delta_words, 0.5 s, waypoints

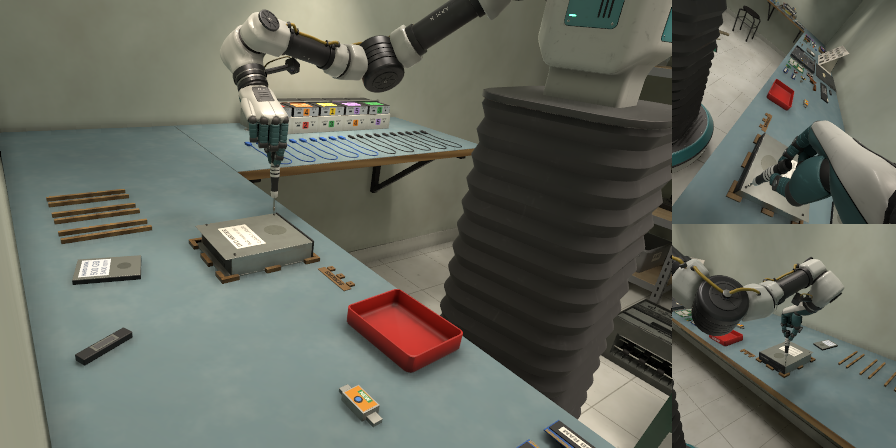R -97 266 912, 7 100 -5, 52 -8 -85, 3, tips 18 34 124, 15 62 125, 7 44 66, -9 41 58, -20 39 54. Base. Camera 1226, 4 40 92, 100 -9 0

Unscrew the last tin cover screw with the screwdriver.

R right 1 up 6 away 5 cw 35 close 3t500510497i502488496m500500500r500500500l501500500 B500500500
